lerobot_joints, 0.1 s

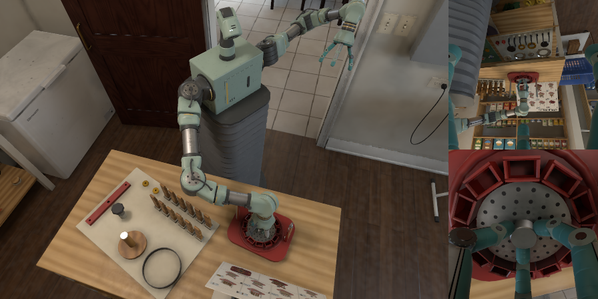R joints 73 38 -86 81 -132 97 35, 555 -255 49, 0 0 -100, -93 36 0, 26, tips 0 -20 146, 19 11 146, -18 10 146. L joints 110 107 -77 109 -99 129 22, 258 467 363, 22 -54 -82, 65 71 -29, 142, tips 0 82 147, 71 -41 147, -71 -41 147. Torso joints 492. Base. Camera 845 -632 1279, -47 34 -81, 62 78 -4
{"right_j1.pos": 72.7, "right_j2.pos": 38.5, "right_j3.pos": -86.4, "right_j4.pos": 80.6, "right_j5.pos": -131.5, "right_j6.pos": 96.8, "right_j7.pos": 34.7, "right_grip.pos": 18, "right_thumb_x.pos": 0.0, "right_thumb_y.pos": -20.2, "right_thumb_z.pos": 146.2, "right_index_x.pos": 18.7, "right_index_y.pos": 10.7, "right_index_z.pos": 146.3, "right_middle_x.pos": -18.1, "right_middle_y.pos": 10.3, "right_middle_z.pos": 146.1, "left_j1.pos": 109.8, "left_j2.pos": 106.6, "left_j3.pos": -77.0, "left_j4.pos": 108.9, "left_j5.pos": -98.6, "left_j6.pos": 128.9, "left_j7.pos": 21.9, "left_grip.pos": 100, "left_thumb_x.pos": 0.0, "left_thumb_y.pos": 82.0, "left_thumb_z.pos": 146.6, "left_index_x.pos": 71.1, "left_index_y.pos": -41.0, "left_index_z.pos": 146.5, "left_middle_x.pos": -71.1, "left_middle_y.pos": -41.0, "left_middle_z.pos": 146.5, "t1.pos": 491.7, "forward.pos": 0.0, "left.pos": 0.0, "turn_left.pos": 0.0}

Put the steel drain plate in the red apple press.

{"right_j1.pos": 72.0, "right_j2.pos": 38.2, "right_j3.pos": -86.3, "right_j4.pos": 79.8, "right_j5.pos": -131.7, "right_j6.pos": 96.0, "right_j7.pos": 34.7, "right_grip.pos": 8, "right_thumb_x.pos": 0.0, "right_thumb_y.pos": -4.6, "right_thumb_z.pos": 139.3, "right_index_x.pos": -1.2, "right_index_y.pos": -1.3, "right_index_z.pos": 135.3, "right_middle_x.pos": 1.6, "right_middle_y.pos": -0.9, "right_middle_z.pos": 135.2, "left_j1.pos": 109.8, "left_j2.pos": 106.6, "left_j3.pos": -77.0, "left_j4.pos": 108.9, "left_j5.pos": -98.6, "left_j6.pos": 128.9, "left_j7.pos": 21.9, "left_grip.pos": 100, "left_thumb_x.pos": 0.0, "left_thumb_y.pos": 82.0, "left_thumb_z.pos": 146.6, "left_index_x.pos": 71.1, "left_index_y.pos": -41.1, "left_index_z.pos": 146.5, "left_middle_x.pos": -71.1, "left_middle_y.pos": -41.0, "left_middle_z.pos": 146.5, "t1.pos": 491.7, "forward.pos": 0.0, "left.pos": 0.0, "turn_left.pos": 0.0}
